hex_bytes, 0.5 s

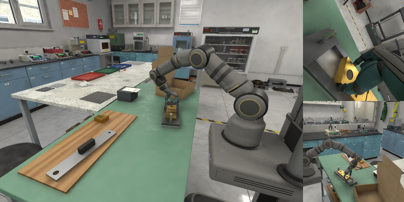R 132 383 837, -3 98 -21, 99 0 -14, 33, tips 14 8 105, 13 69 105, 5 38 53. Base. Camera 1224, 1 39 92, 100 -2 0

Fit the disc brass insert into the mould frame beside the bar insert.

7B37C475E80080080086A8056B88277ED948835800800800800800800
